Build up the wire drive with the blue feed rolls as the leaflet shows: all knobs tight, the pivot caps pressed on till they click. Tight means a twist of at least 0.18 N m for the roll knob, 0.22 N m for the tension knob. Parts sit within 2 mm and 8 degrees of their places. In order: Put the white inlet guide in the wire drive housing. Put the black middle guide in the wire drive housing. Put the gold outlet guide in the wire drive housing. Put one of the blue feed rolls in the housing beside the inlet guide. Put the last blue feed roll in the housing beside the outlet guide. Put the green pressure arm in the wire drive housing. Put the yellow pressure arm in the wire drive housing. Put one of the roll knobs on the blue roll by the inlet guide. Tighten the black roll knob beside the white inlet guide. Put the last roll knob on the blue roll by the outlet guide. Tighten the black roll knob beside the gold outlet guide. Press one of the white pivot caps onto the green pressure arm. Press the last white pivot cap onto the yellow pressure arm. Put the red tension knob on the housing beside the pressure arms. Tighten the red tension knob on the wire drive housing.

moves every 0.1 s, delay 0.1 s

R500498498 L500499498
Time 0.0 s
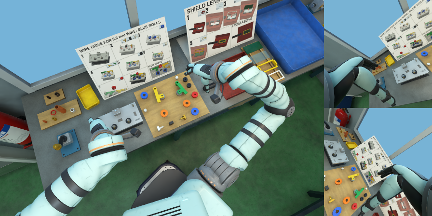C572 R527658330500600500430500571080t513490603i518589604m503589605e599662308 L451657283500600500570500429081t513510603i518411604m503410605e421614207

B499497497
B496488491
B493476482
B489464473
B486455465
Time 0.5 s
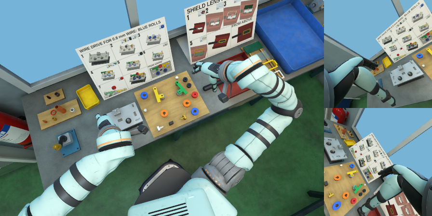C572 R537657331501600501432500574080t513490603i518589604m503589605e607662308 L459657288501600500567500426081t513510603i518411604m503410605e426614213

B483448459
B481442455
B480440454
B480441454
L498498497 B481443456
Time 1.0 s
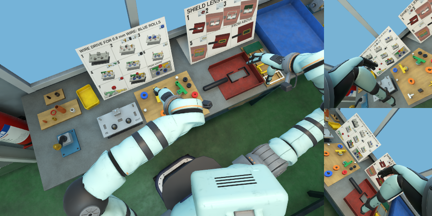C572 R589658340500600500445500584080t513490603i518589604m503589605e650662304 L505657310500600500554500416081t513510603i518411604m503410605e456614238

B484448460
B486456465
B489465472
B493476482
B497488491
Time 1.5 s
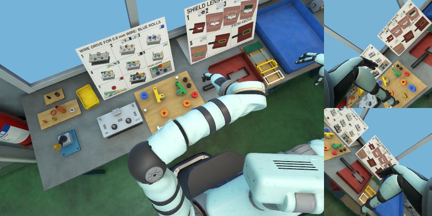C572 R630658339500600500457500590080t513490603i518589604m503589605e687661296 L543657321499600500543500410081t513510603i518411604m503410605e486614258

hold
hold
hold
hold
hold
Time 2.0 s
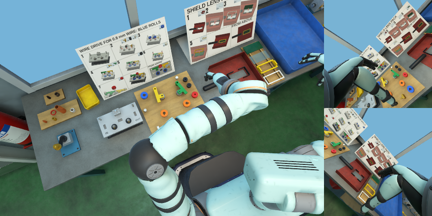C572 R630657339501600500458500591080t513490603i518589604m503589605e692661294 L543657321500600500542500409081t513510603i518411604m503410605e490615260

hold
hold
hold
hold
Li499500500m500508500
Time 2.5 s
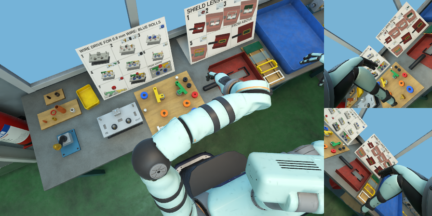C572 R631658339500600500458500591080t513490603i518589604m503589605e692662294 L544657321500600500542500409081t513510603i518411604m503410605e490614260

Li497500500m500529494
Li496500500m501547476
Li496500500m502542464
Lm502524467
R499498498
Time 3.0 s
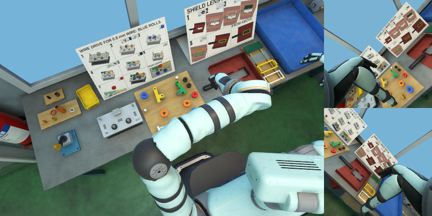C572 R632658339500600500458500591080t513490603i518589604m503589605e692662294 L545657321500600500542500409062t513510603i514411604m505460577e490614260

Lm500502493
Lm500500495
L499500498t500497501i500504501
L495504496t500491501i500510501
L488511494t500489501i500512501
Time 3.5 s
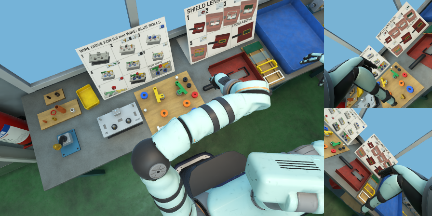C572 R632658339500600500458500591080t513490603i518589604m503589605e692662294 L544657321500600500542500409057t513509604i513416605m505463563e490614260

L478520492t500488500i500509499
L470526489t500489500i500508499
L467530487t500488500i500510500
L466532487t500487500i500512500
L466533487t500489500i500511500
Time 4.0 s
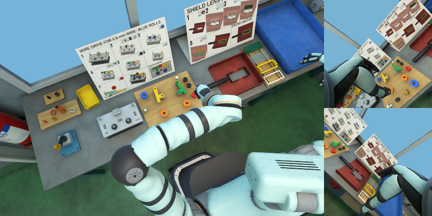C572 R632658339500600500458500591080t513490603i518589604m503589605e692662294 L530671316500600500542500409030t513491605i513432605m505463562e477620257

L466533487t500492500i500505500
L466533487t500499499i500505499
L465533487t500502500i500501500
L466533487t500501500
L466533487500500500500t501487497i501512497m500500499
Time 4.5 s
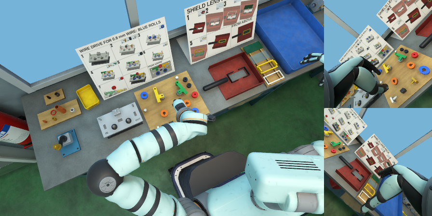C572 R632658339500600500458500591080t513490603i518589604m503589605e692662294 L512690310500600500542500409019t513484604i513441605m505463562e461632249

L466533488t500497500i500501500m501500500
L468534488t500492499i500508499m500500499
L473537489t499504501i499494501m500500501
L478539491
L485539494
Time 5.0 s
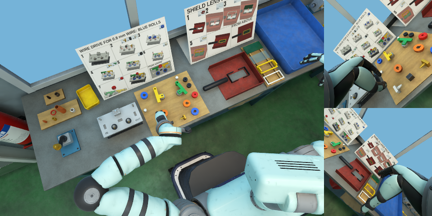C572 R632658339500600500458500591080t513490603i518589604m503589605e692662294 L495710304500600500542500409011t513478604i513445605m505463562e448646238

L491538496
L496533497
L499524498
L500511499
hold
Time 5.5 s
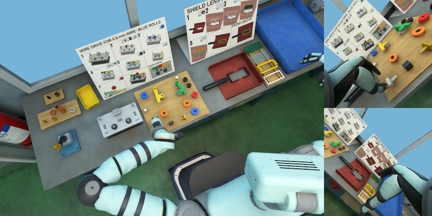C572 R632658339500600500458500591080t513490603i518589604m503589605e692662294 L492728303500600500542500409016t512481604i513441605m505463563e445658239

hold
hold
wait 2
L499497498
hold
hold
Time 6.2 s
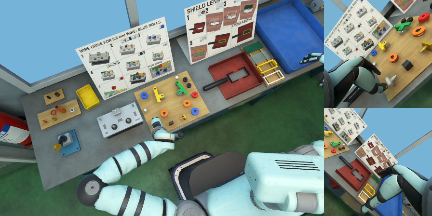C572 R632658339500600500458500591080t513490603i518589604m503589605e692662294 L491728303500600500542500409016t512481604i513441605m505463563e445658239

L502507499
L503516499
L502518499
L500515499
L500509498
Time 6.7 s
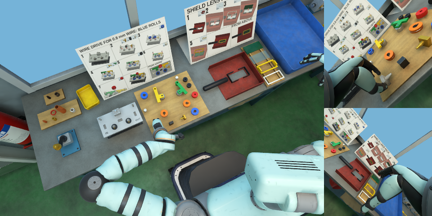C572 R632658339500600500458500591080t513490603i518589604m503589605e692662294 L492734303500600500542500409016t512481604i513441605m505463563e445662241

L500502498
hold
Lt500498500i500501500
Lt500495500i500504500
hold
Lt500496500i500504500
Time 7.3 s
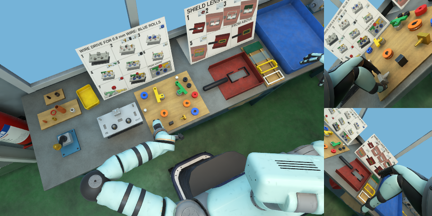C572 R632658339500600500458500591080t513490603i518589604m503589605e692662294 L492736303500600500542500409014t512479604i513442605m505463563e445664242

Lt500497500i500504500
Li500503499m500500499
Lt501493498i501507498m500500498
Lt501488496i502512496m500500497
Lt501488496
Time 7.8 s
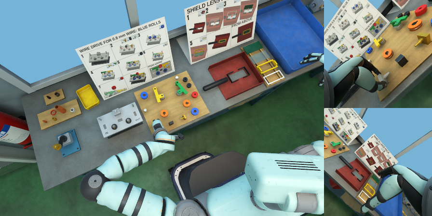C572 R632658339500600500458500591080t513490603i518589604m503589605e692662294 L492736303500600500542500409009t513476604i513445605m505463561e445664242

Lt501487496i502512496m500500497
Lt501488497
Lm500500497
hold
L500497499
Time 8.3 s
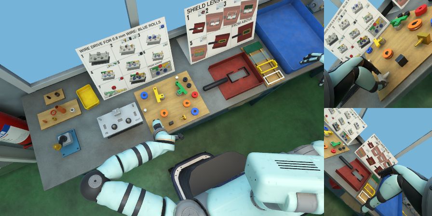C572 R632658339500600500458500591080t513490603i518589604m503589605e692662294 L492736303500600500542500409008t513475604i513446605m505463557e445664242

L500488499m500500497
L500477499
L500467499
L499460499
L497457498m500499499
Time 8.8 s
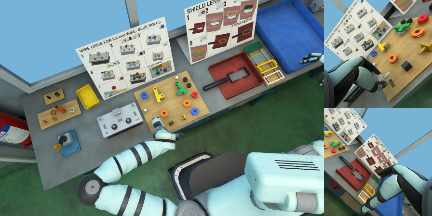C572 R632658339500600500458500591080t513490603i518589604m503589605e692662294 L492725303500600500542500409008t513475604i513446605m505463554e445658239

L493458499
L478466499
L463475499
L452486498
L445495498
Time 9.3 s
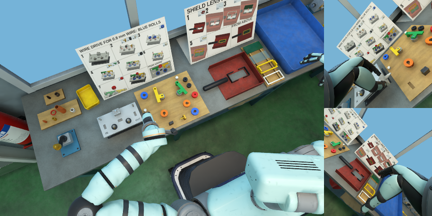C572 R632658339500600500458500591080t513490603i518589604m503589605e692662294 L481707303500600500542500409009t513475604i513446605m505462553e444650226

L443498498
L444499498
L445499498
L445499498
L445499498
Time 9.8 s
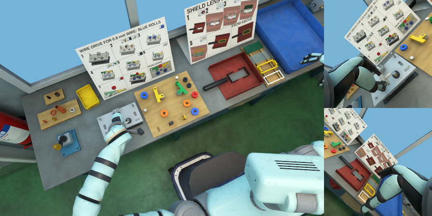C572 R632658339500600500458500591080t513490603i518589604m503589605e692662294 L450707303501600500542500409009t513475604i513446605m505462553e443652210

L448502498500499500500
L459512498e499502502
L473522499
L487524499
L497521499
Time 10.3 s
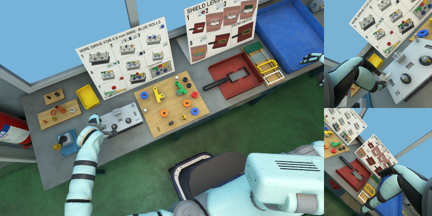C572 R631658339500600500458500591080t513490603i518589604m503589605e692662294 L428714302501600499543499410009t513475604i513446605m505462553e443654208

L501511499501500501500
L501503499
hold
hold
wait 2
L502497500501500499500
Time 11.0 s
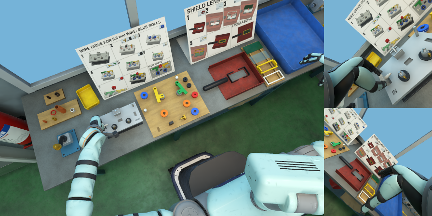C572 R631658339500600500458500591080t513490603i518589604m503589605e692662294 L427719302500600500542500409009t513475604i513446605m505462553e442656209

L503496501502499498500
hold
L501498500501500499500
hold
hold
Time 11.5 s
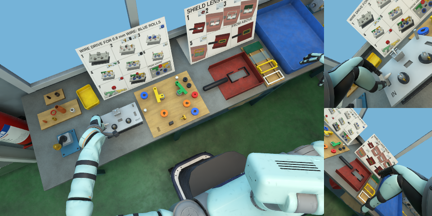C572 R631658339500600500458500591080t513490603i518589604m503589605e692662294 L428718303503600502543501410009t513475604i513446605m505462553e442656209

hold
hold
L501498499t502487496i501511497m500500499
L502498499
hold
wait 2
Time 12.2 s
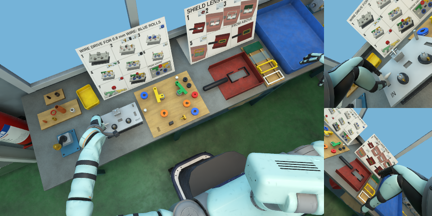C572 R631658339500600500458500591080t513490603i518589604m503589605e692662294 L429718303503600502543501410008t513475604i513445605m505462552e442656209

L499500498500503500500
L498500497500505500500
L499501498
L500503499500501500500
L501505499
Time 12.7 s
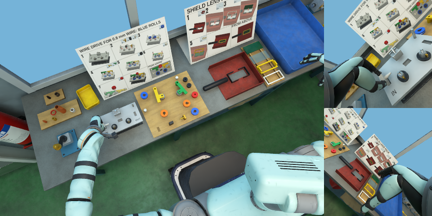C572 R631658339500600500458500591080t513490603i518589604m503589605e692662294 L428719303503600502539501408008t513475604i513445605m505462552e442656209

L501505499
hold
hold
hold
L500499499t500494499i501506499
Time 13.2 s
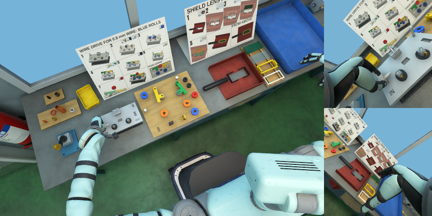C572 R631658339500600500458500591080t513490603i518589604m503589605e692662294 L428721303503600502539501408008t513475604i513445605m505462552e442657209

Lt500501500i500501500
Li500499500
Lt500501500i500498500
Lt500501500
hold
L500492499
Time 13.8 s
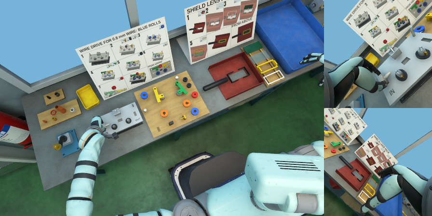C572 R631658339500600500458500591080t513490603i518589604m503589605e692662294 L428721303503600502539501408012t513477604i512443605m505462552e442657209

L500481499
L507471499t500501500m500501503
L518466501t500502500m500501505
L532472503i500499500m500500506
L547486504499499500500
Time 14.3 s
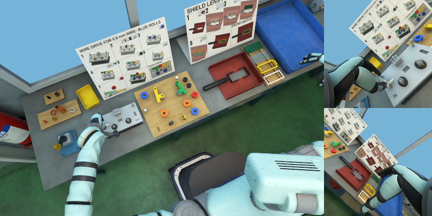C572 R631657339501600500458500591080t513490603i518589604m503589605e692662294 L433709303503600502539501408013t513478604i513443605m505463556e443654207

L556495505499499501500t500499500i500501500m500500506
L558499505499499501500t500495499i501505499m500500504e500495519
L558499505500499500500t500498500i500502500e500495523
L558498505500499500500t500499500i500501500e501496530
L558498505499498500500t500495499i500505499m500500499e503494538
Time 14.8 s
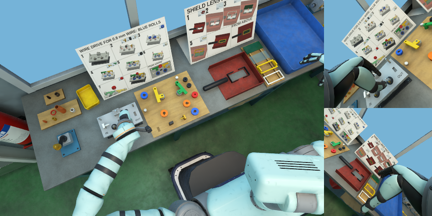C572 R632658339501600500458500591080t513490603i518589604m503589605e692662294 L463707306501600502541501409010t513476604i513445605m506463562e443652214

L558499505t500501500i500499500m500500501e506491542
L558499505t500496499i500504499m500501500
L558500505500499500500t500501501i500499501m500500501
L553506504500498500500t500498500i500502500
L546516503t500493498i501507498m500500498
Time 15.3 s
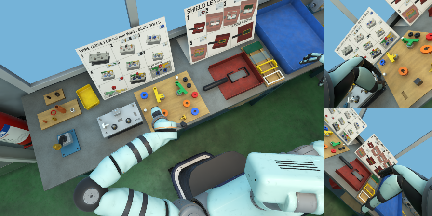C572 R632658339501600500458500591080t513490603i518589604m503589605e692662294 L495708309500600501543501410007t513474604i513447605m506464562e448647238

L534527502t500501500i500499500m499500500
L520536501499500500500t500503501
L509535499m500500501
L502529498
L499518498501500499500
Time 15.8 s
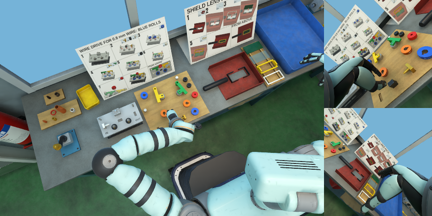C572 R632658339500600500458500591080t513490603i518589604m503589605e692662294 L508724311500600499544500410007t513475604i513446605m505463562e455653258

L499507498
hold
hold
hold
hold
hold
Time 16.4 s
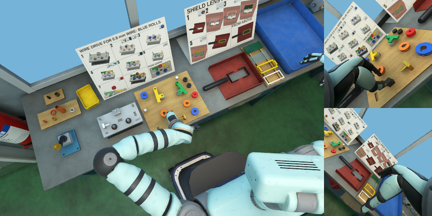C572 R632658339500600500458500591080t513490603i518589604m503589605e692662294 L508728311500600500544500410008t513475604i513446605m505463562e455657259

L498499499
hold
hold
hold
L501507498500501500500
L501515497500503501500
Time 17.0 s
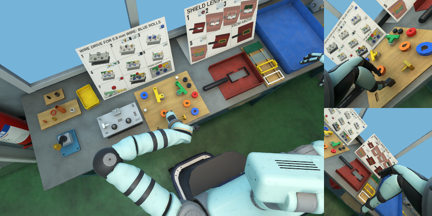C572 R632658339500600500458500591080t513490603i518589604m503589605e692662294 L508728311500600500544500410008t513475604i513446605m505463562e455657259

L500517498
L500515498500501500500
L500508498
hold
hold
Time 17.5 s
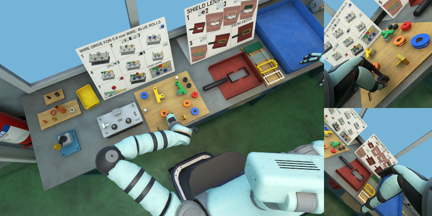C572 R632658339500600500458500591080t513490603i518589604m503589605e692662294 L508736310500600500541500409008t513475604i513446605m505463562e455663261

L500499499t500497500i500501500
Lt500495500i500503500
Lt500495500
Lt500495500i500504500
Lt500495500i500504500
Lt500499500i500501500
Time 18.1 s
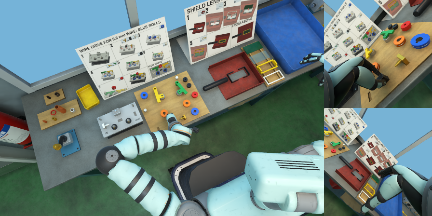C572 R632658339500600500458500591080t513490603i518589604m503589605e692662294 L508736310500600500541500409003t513471605i513448605m505463562e455663261

Lt500494498i501505498m500500499
Lt501489495i502510496m500500497
Lt501486495i502512496
Lm500500497
Li502512496m500500497
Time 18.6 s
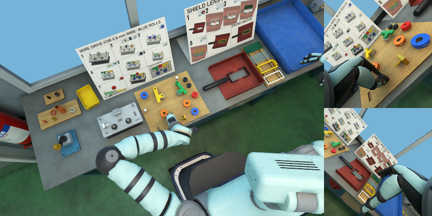C572 R632658339500600500458500591080t513490603i518589604m503589605e692662294 L508736310500600500541500409000t513469604i513450605m505463560e455663261

hold
Lm500500497
L499496498
L499486498
L500474499m500500498
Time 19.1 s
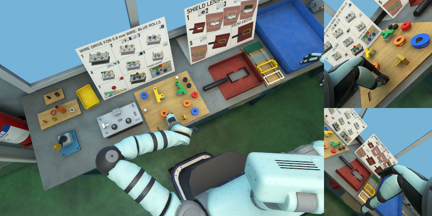C572 R632658339500600500458500591080t513490603i518589604m503589605e692662294 L508735310500600500541500409000t513469604i514449605m506463556e455663261

L499464499
L497457499
L489456499m500499498
L479458499
L464468499
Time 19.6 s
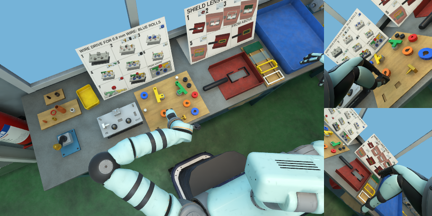C572 R632658339500600500458500591080t513490603i518589604m503589605e692662294 L506717310500600500541500409000t513469604i514449605m506463554e453650253

L452480499
L444489499
L441496499
L441499499e491506463
L441499499500499500500t502488496
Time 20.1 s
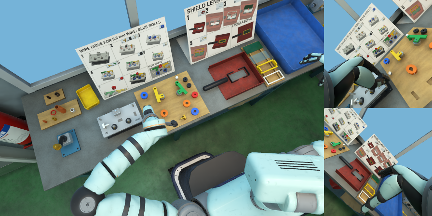C572 R631658339500600500458500591080t513490603i518589604m503589605e692662294 L480707311500600500541500409000t513469604i514449605m506462552e445650230

L442498499
L444501499
L454511499
L468521499
L484524499
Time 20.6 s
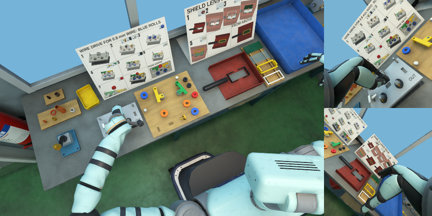C572 R632658339500600500458500591080t513490603i518589604m503589605e692662294 L450709311501600500542499409000t513469604i514449605m506462552e443653218

L496522499
L501512499
L502503499
hold
hold
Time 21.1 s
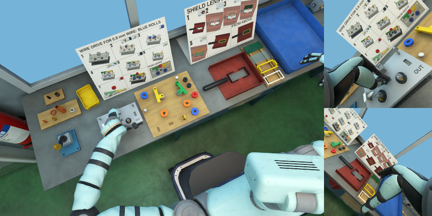C572 R631658339500600500458500591080t513490603i518589604m503589605e692662294 L446719311500600500542500409000t513469604i514449605m506462552e442657218

L500498499
Lt503488496
L500498499501499501500
L500499500
L501501500501499501500
L501504499
